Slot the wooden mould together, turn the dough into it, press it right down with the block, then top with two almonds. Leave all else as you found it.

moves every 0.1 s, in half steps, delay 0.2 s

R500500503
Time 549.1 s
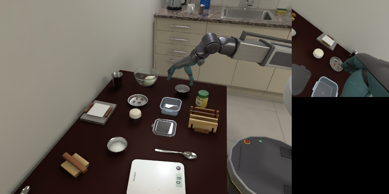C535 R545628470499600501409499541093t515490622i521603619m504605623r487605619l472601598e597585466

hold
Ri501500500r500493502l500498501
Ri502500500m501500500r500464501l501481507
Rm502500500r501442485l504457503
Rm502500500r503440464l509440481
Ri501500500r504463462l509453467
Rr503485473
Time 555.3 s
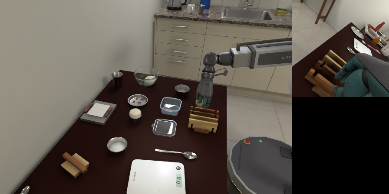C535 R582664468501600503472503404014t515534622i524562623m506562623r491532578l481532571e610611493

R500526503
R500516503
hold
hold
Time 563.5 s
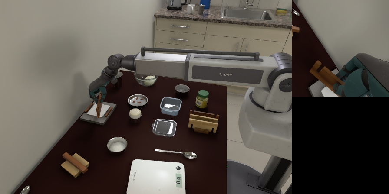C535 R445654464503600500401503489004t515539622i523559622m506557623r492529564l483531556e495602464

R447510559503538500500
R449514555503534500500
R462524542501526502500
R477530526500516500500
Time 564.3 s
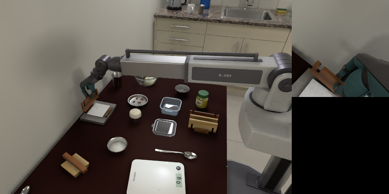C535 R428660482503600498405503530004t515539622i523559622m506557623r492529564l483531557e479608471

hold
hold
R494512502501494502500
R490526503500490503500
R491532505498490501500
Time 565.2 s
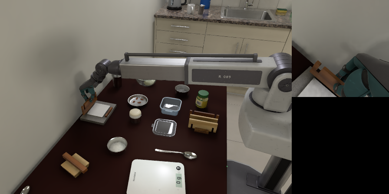C535 R426667482502600498403502523004t515539622i523559622m506557623r492529564l483531557e477613473

R501518502
R501512502t501509497m499493497
hold
hold
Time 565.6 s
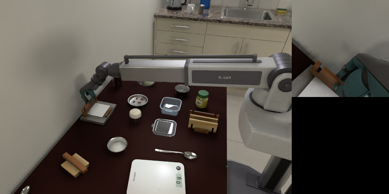C535 R426670482502600498403502523004t515539622i523558622m506557623r492529564l483531557e477617473

Rt500505499i500499500m500497499r500500499
Rt500501500i500501500m501500500r500500499
Rt500499500m500501500r499500500
Ri500501500m500501500r499500500
Rt500499499i500501500m500501499r500500499
Ri500502500m500502499r500500499
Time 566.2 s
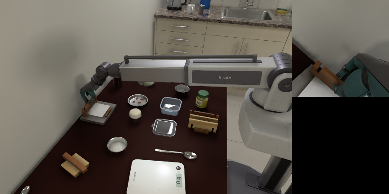C535 R426670482502600498403502523006t515537623i523559622m506558623r492529564l483531557e477617474

Rt500497500i500503501m500503500
Rt500497500i500502500r500500501l500500501
Rt500497500r500500503l500499505
Rr499501509l500499508
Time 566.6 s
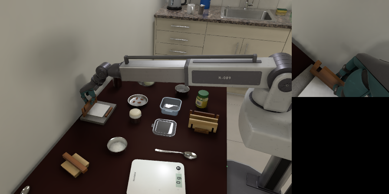C535 R426671482502600498403502523010t515536622i523561623m506560622r492529564l483531557e477617474

R500488503r499501507l500500506
R498466501l501500506
R515454503500496500500r500501503l501500505
R542456508500488500500r500501503
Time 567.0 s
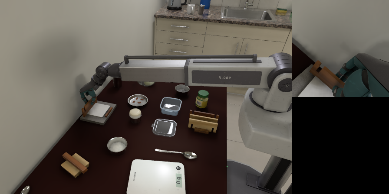C535 R426670482502600498403502523014t515533622i523562622m506561623r492529572l482530563e477617474

R567464514499480498500r500501503
R583474516499474498500r500501502l500501502
R593486516500470500500
R599490520500468500500
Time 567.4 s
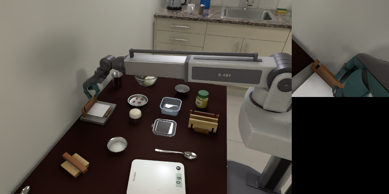C535 R434661484502600498401502515014t515533622i523562622m506561623r492530576l483530568e485609476

R604494520500466500500l500501501
R607494521499466498500l500501501
R610496521499466498500l500501502
R611496523499464498500
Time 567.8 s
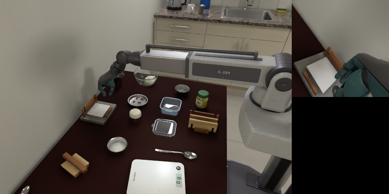C535 R451659487502600500400502496014t515533622i523562622m506561623r492531578l482531569e504606483

R614498523499464498500
R613498522499464498500
R613496522500464500500
R611496523500464497500
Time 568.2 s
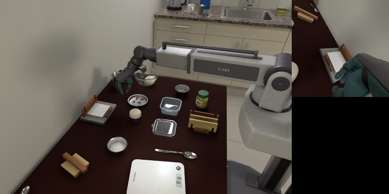C535 R478658491502600500405502468014t515533622i523562622m506561623r492531578l482532570e523605491

R612498524500464497500
R611498523500464497500
R610498521500466497500
R610498521500466497500
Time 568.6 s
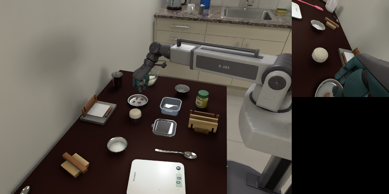C535 R501657495502600501417502444014t515533622i523562622m506561623r492531578l482532570e541604498

R613498522500464497500
R611496523500464497500
R611496523500464497500
R611498523500464497500
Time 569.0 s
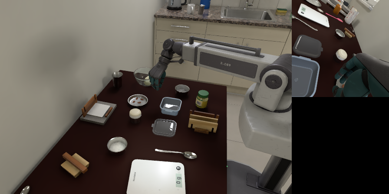C535 R525656499501600503433503426014t515533622i523562622m506561623r492531578l482532570e558604503

R613498522499464496500
R611498523499464496500
R597498521500468497500
R575498515500476497500
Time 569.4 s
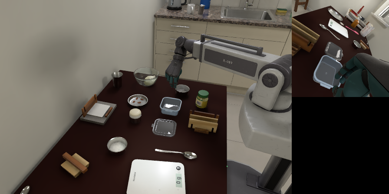C535 R549655504500600503455503411014t515533622i523562622m506561623r492531578l482532570e572603508

R547500509499484496500
R519500505
hold
hold
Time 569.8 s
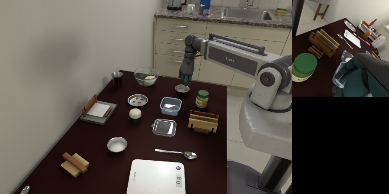C535 R565655506500600503472503404014t515533622i523562622m506561623r492531578l482532570e582602511

hold
hold
hold
R498502501
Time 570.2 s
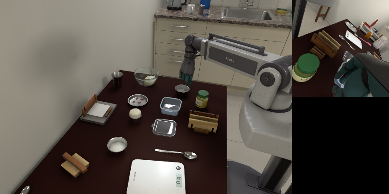C535 R566655507501600503472503404014t515533622i523562622m506561623r492531578l482532570e582602511

hold
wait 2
B498502500
B493508500
B486517500
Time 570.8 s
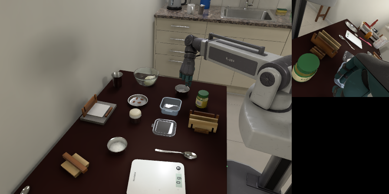C535 R566655507501600503472503404014t515533622i523562622m506561623r492531578l482532570e582602511

B479526500
B473533500
B469538500
B466542500
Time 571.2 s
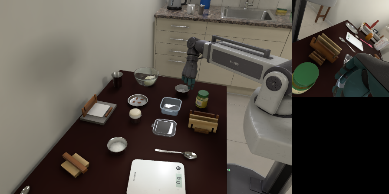C535 R568655497502600503472503404014t515533622i523562622m506561623r492531578l482532570e584602503

B465542500
B466541500
B469537500
B474532500
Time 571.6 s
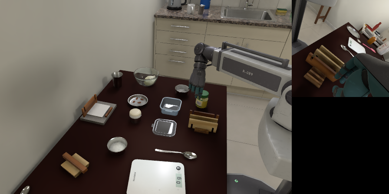C535 R575655475501600503472503404014t515533622i523562622m506561623r492531578l482532570e590602483

R498502504500500500500 B480525500
B487516500
R498502504
hold
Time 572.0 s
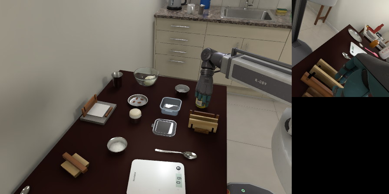C535 R579655460501600504472504404014t515533622i523562622m506561623r492531578l482532570e595602466

hold
hold
hold
R497516500
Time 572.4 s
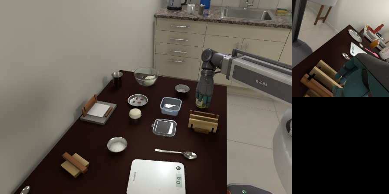C535 R579655459501600503472504404014t515533622i523562622m506561623r492531578l482532570e595602464

R494532499
R494538499
R496532501
R498520501
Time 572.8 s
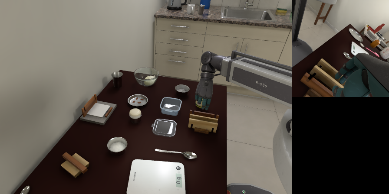C535 R579659458501600503472504404014t515533622i523562622m506561623r492531578l482532570e595605463

R498508501
hold
hold
R505512506
R509526511
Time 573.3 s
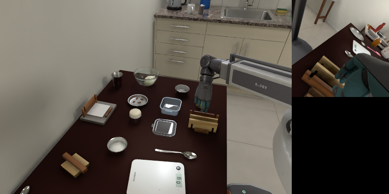C535 R579663459501600503472504404014t515533622i523562622m506561623r492531578l482532570e595609463

R507534509500502500500
R502534506
R500532503
R500528500
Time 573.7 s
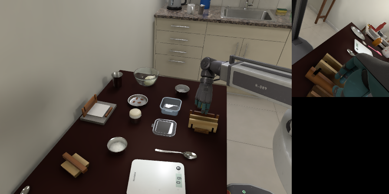C535 R580667460501600503472503404014t515533622i523562622m506561623r492531578l482532570e596612465

R498516501
hold
hold
hold
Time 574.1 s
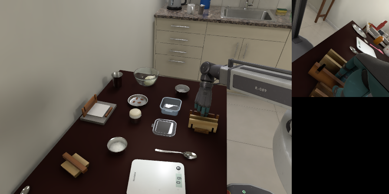C535 R580673460501600503471504404014t515533622i523562622m506561623r492531578l482532570e596617465

Rt500504500i500499500m500497500
Rt500505500i500498500m500496500
Rt500505500m500496500
Rt500504500i500498500m500496500
R500500500t500499500i500497500m501500500
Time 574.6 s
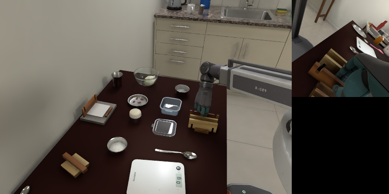C535 R580673460501600503471504404009t515536622i523561623m506559623r492531578l482532570e596617465

Ri500496499
Ri500496499
Ri500497499
Rt500504498i500501500m499498499
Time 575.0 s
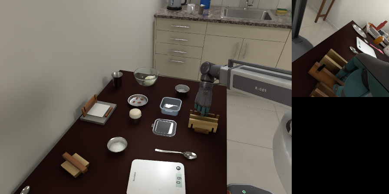C535 R580673460501600503471504404007t515536622i523558622m507558623r492531578l482532570e596617465

Rt501510497i499500500m499496499r500499497l501500499
Rt501512496i499497500m499494498r500499496l501499496
Ri499495499r500499496l502499496
R498488501t501508497r500499496l502499496
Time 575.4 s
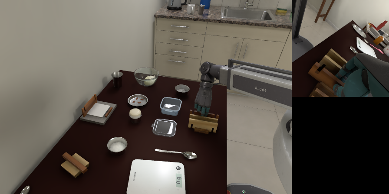C535 R580673460501600503471504404006t515537622i523558622m506558623r492531578l482532570e596617465

R498468501r500499496l502500496
R498450501t501509497r500499496l501499496
R498440501r500499496l501499496
R484442502500504500500r500499496l500500497
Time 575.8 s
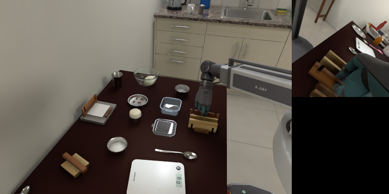C535 R580670460501600503471504404004t515538622i523557622m506557623r492530573l484531564e596614465

R461452505500512500500r500499496
R435464507499522498500r500499496l500501498
R419476510499528498500r500500496
R409486510500532500500
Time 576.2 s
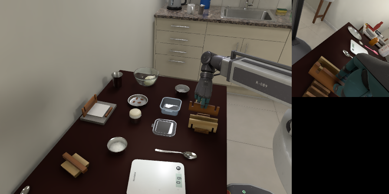C535 R577658461501600504468504405004t515538622i523557622m506557623r492529569l483530560e594605465

R402490510501534502500r500500497l500500499
R397492511500536503500
R395496511498538501500
R391498513500538500500
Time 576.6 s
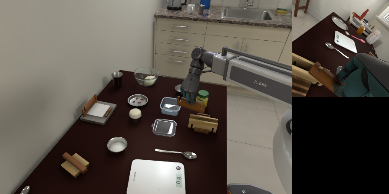C535 R559654463503600503448504415004t515538622i523557622m506557623r492528566l483531558e583601466

R390498512501538502500r500501498
R390496512501538502500
R390496512500540503500
R391498513500540503500
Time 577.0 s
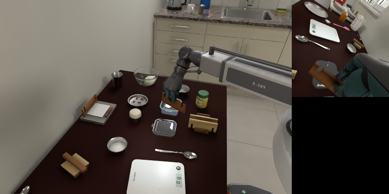C535 R536653465504600502427504432004t515538622i523557622m506557623r492528565l483531557e569601467

R391498513501538502500
R390496512501538502500
R390496512501538502500
R390498512501540502500
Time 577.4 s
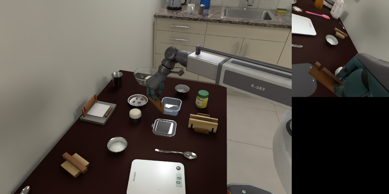C535 R514652467504600501411504454004t515538622i523557622m506557623r493529564l483531557e553600466

R391498513501540502500
R393496512501538502500t500509497m500495497r499500499
R393496512501538502500
R393500512501538502500
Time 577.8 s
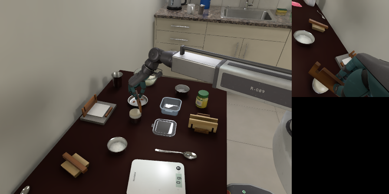C535 R491651470504600500402504481004t515538622i523557622m506557623r493529564l483531557e536599464

R396502512501538502500
R397504511503536500500
R402508510503534500500
R419522510501530502500
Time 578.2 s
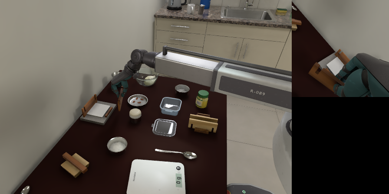C535 R469650472504600499400504507004t514538622i523557622m506557622r492529564l483531557e516599461

R443542508501522502500
R468554504501512502500
R487554503
R498540501
